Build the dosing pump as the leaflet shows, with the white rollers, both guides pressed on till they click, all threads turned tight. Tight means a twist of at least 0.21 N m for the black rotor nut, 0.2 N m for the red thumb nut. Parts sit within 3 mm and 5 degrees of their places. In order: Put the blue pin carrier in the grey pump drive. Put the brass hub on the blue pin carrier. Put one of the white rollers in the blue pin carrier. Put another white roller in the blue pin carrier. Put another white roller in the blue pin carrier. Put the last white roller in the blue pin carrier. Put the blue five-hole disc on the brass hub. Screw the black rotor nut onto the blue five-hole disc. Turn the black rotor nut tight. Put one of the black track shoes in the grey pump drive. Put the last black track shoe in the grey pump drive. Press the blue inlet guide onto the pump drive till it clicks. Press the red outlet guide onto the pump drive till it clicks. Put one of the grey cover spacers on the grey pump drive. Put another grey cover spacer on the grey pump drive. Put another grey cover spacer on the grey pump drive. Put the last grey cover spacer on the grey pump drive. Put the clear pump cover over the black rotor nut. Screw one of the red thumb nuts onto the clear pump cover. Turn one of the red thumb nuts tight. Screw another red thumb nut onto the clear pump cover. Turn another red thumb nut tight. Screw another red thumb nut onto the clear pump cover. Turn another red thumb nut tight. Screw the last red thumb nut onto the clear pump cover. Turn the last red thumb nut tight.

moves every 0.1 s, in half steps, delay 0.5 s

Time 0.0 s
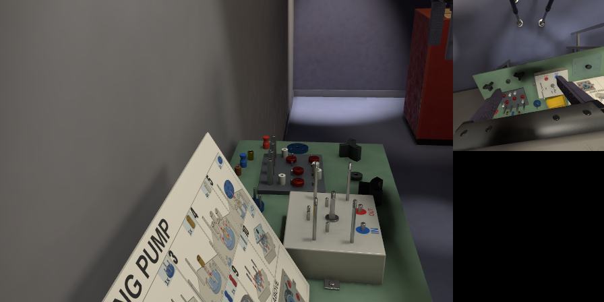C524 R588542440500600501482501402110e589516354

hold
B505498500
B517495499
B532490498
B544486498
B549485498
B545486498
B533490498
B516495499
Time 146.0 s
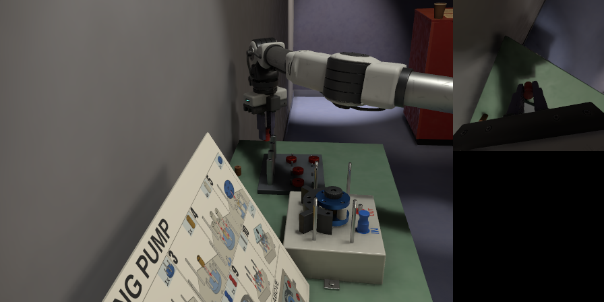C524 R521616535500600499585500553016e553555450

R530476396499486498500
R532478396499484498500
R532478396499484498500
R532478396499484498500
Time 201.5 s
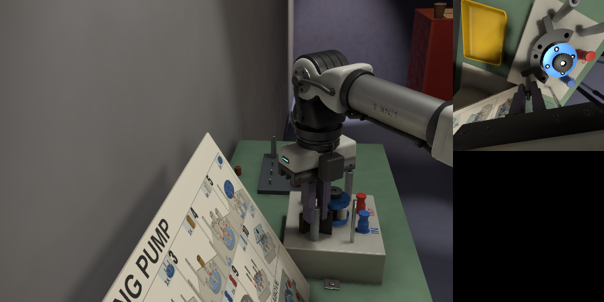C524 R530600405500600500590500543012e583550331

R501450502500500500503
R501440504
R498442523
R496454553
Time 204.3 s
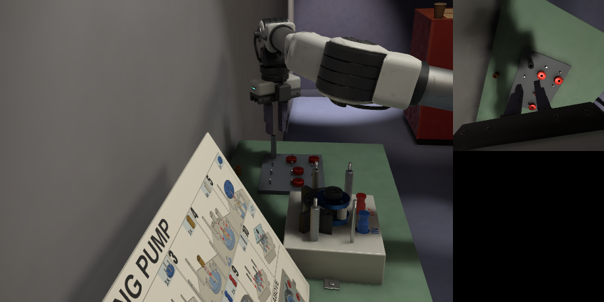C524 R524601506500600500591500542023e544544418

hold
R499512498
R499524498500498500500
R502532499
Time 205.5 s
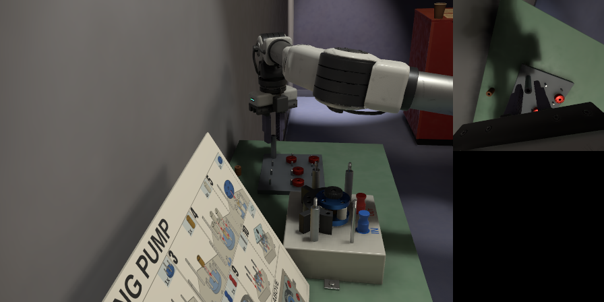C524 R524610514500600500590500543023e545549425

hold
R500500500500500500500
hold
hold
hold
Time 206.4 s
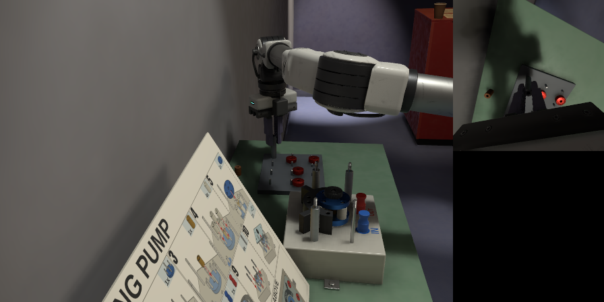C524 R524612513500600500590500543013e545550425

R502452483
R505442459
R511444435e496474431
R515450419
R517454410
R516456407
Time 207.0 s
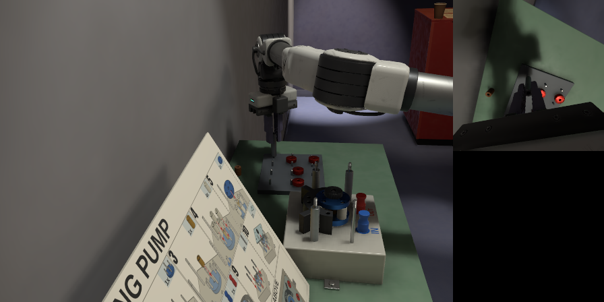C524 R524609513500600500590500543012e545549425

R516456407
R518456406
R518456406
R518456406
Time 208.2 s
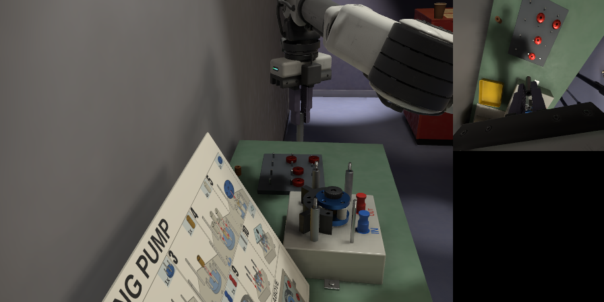C524 R533579461500600500591500542012e554532373

R518504398
R518506400e582502428
R518512406e584498436
R517518419
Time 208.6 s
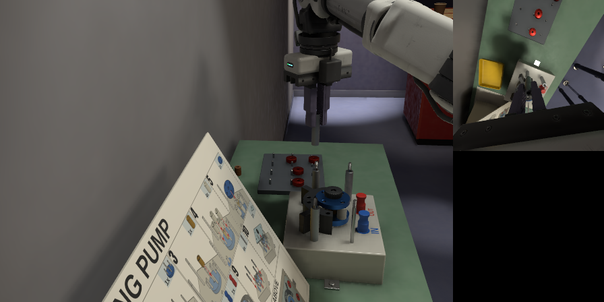C524 R537574440500600500591500542012e564532355

R514522436
R508518454
R505512472
R503506487
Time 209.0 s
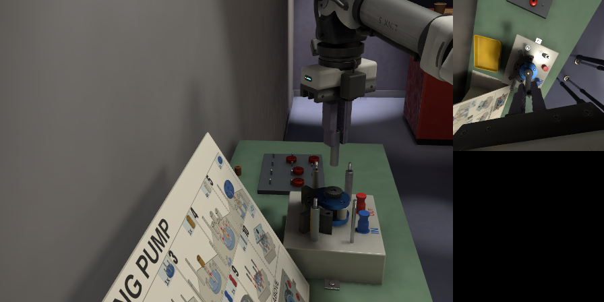C524 R541575419500600500591499542012e580535338

hold
hold
hold
R501500502
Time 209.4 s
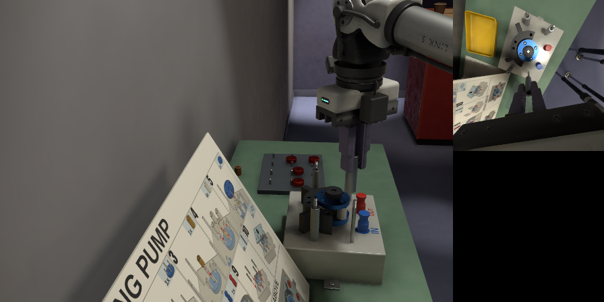C524 R544578404501600500591499542012e592539329

R502504501500498500500
R502508501
R500508500
R500508500
R500510500
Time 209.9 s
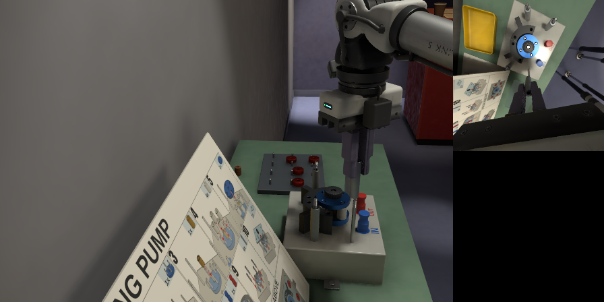C524 R544579402501600500591499542012e593540328

R500510500
hold
R499502502
hold
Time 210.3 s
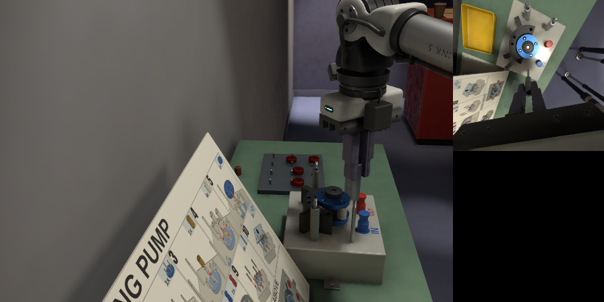C524 R544581402501600500590499543012e593540328

R499500502502500501500
hold
hold
R499512502
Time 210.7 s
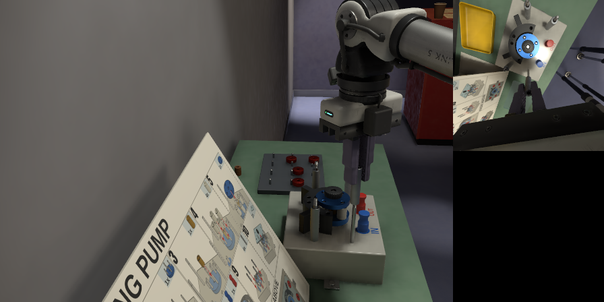C524 R545582402501600500590499543012e593541328

R499526502
R499538502
R501544502
R501548502
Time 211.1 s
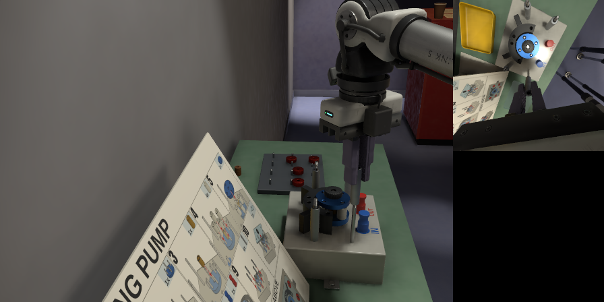C524 R545582402501600500590499543012e593541328

R501546502
R499540504
R499534504
R499528504
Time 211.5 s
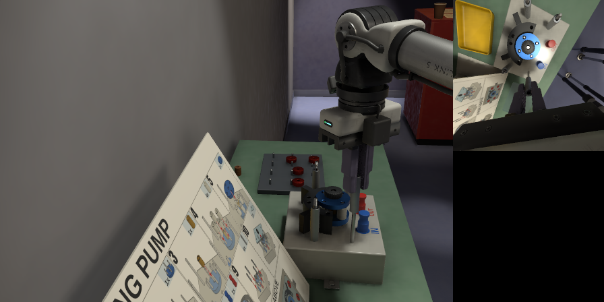C524 R544587402501600500590499543012e593544327

R499520504
R499510504
hold
hold
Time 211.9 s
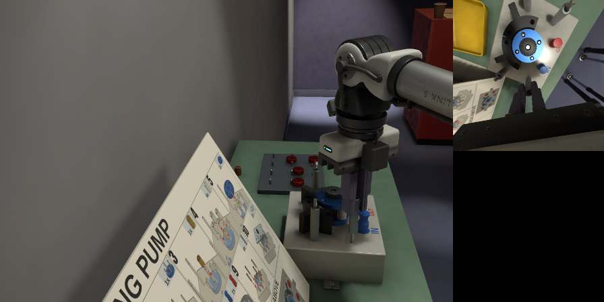C524 R545595402500600500590500543012e593548326

hold
R500500500500500500500
hold
hold
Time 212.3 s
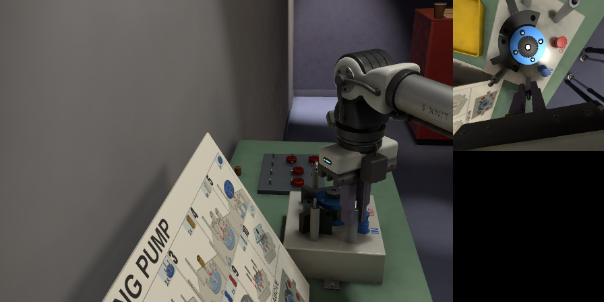C524 R544600402500600500590500543012e593550326

hold
R500500500
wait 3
R500500500500500500510
R500500500500500500508
hold
hold
R500496500
R501478502
R501458502500500500516
R499444498
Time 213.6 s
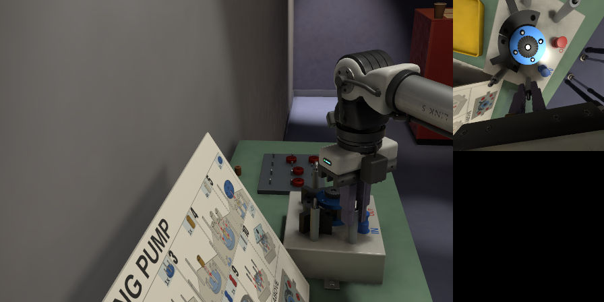C524 R545600402500600500590500543015e593550326

R498440486
R499448457
R499466428e566466482
R498500416e574484476
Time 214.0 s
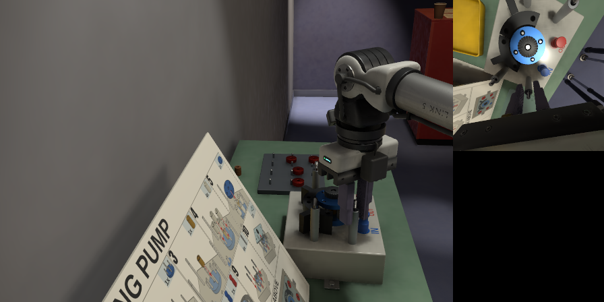C524 R545599402500600500590500543020e593549326

R500532417e565520474
R500560423e555546475
R499574428
R498576432
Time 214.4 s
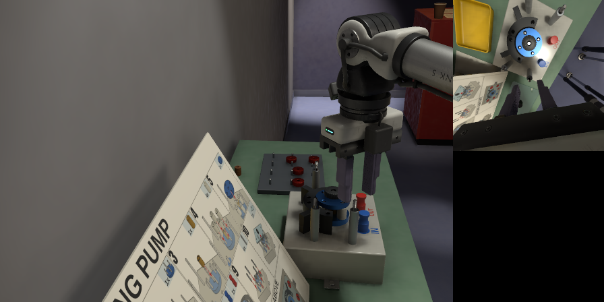C524 R544587398500600500590500543036e597544325

R499576434
R498570440
R499560451
R500544463
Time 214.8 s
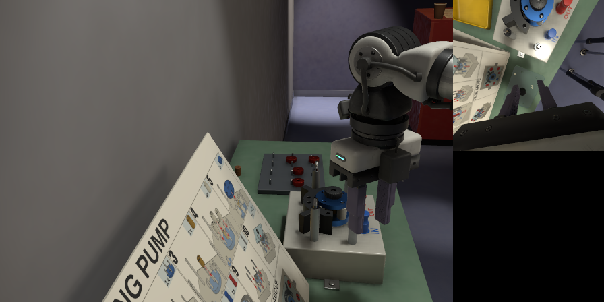C524 R544592381500600501590499543036e611546320

R499530473500500500500
R498514486
hold
hold
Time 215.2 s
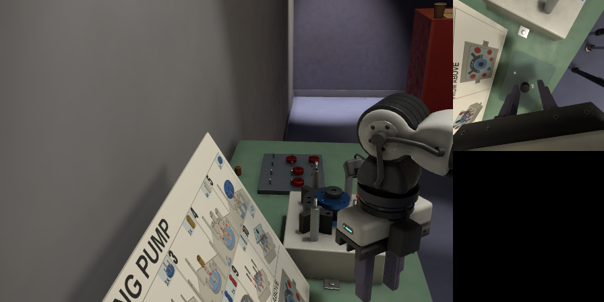C524 R544608366500600500590499543036e620556317

R500502500
R499516498
R499532496
R499534498500502500500
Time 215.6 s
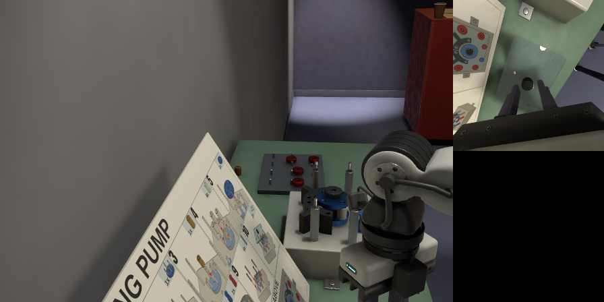C524 R544615360501600501590499543036e623560316

R498528501
hold
R500504500
hold
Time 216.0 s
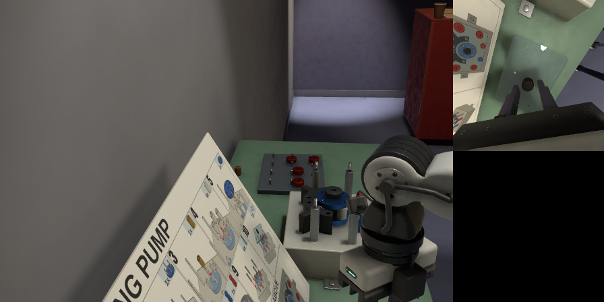C524 R543617360500600500590499543036e623560316

hold
R500500500500500500463
hold
hold
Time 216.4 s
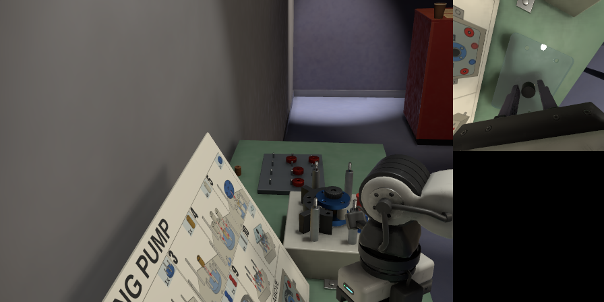C524 R543622360500600500591500542036e623563316

hold
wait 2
R500498500
R500480500
R500456500498498501500
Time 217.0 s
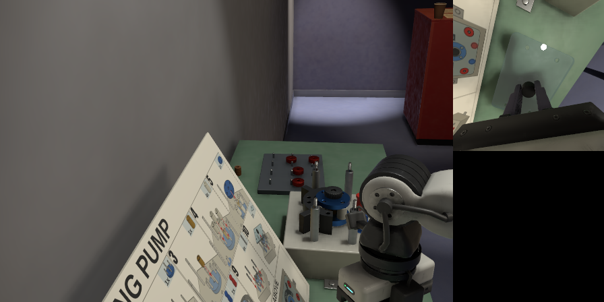C524 R543622360500600500591500542025e623563316

R501432504
R501418510
R499408519
R497404528
R499402534
R499406535500502500500e479434516
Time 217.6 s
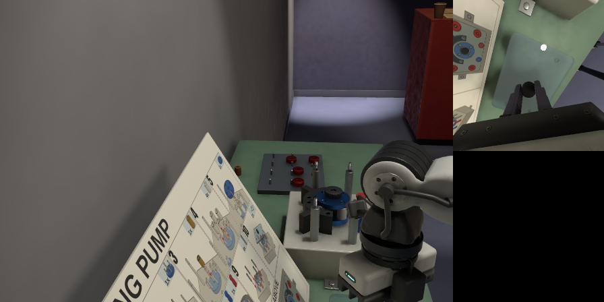C524 R543616360500600500590500543024e623561316

R497420549e479424520
R495440566e467434524
R495468582
R495490597e433488520
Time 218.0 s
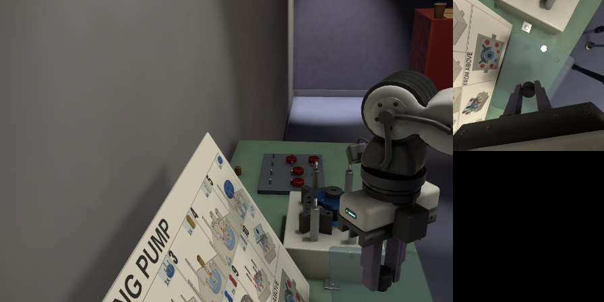C524 R543596365500600500590500543024e621551317

R495500603e421492528
R493502603
R494504601
R494506599
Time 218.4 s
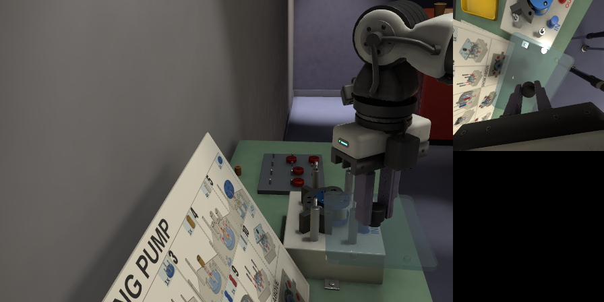C524 R542581377500600500591500542024e615536321

R496514590
R496522576
R497520557500502500500e449514526
R498514540e462518519
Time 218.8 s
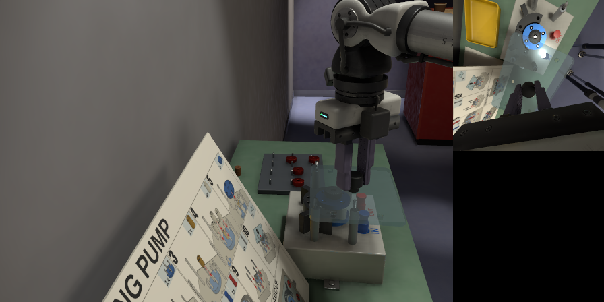C524 R541581399500600499591500542024e600532327

R499508521
hold
hold
hold
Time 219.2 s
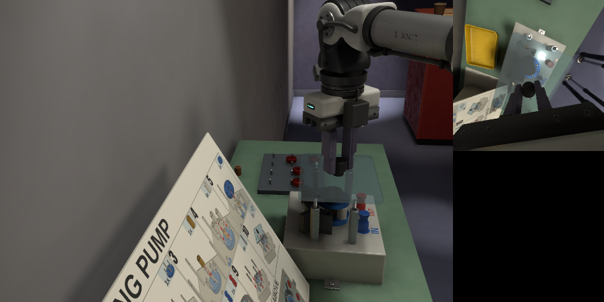C524 R540584417500600499591500542024e586529337

hold
R499502498502500499500
R499506498
R500508500
R500510500
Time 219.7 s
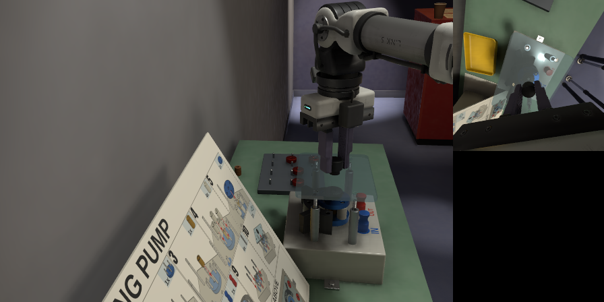C524 R540586421500600499591500541024e580531339

R500510500
R500508500
R500508500
R500508500
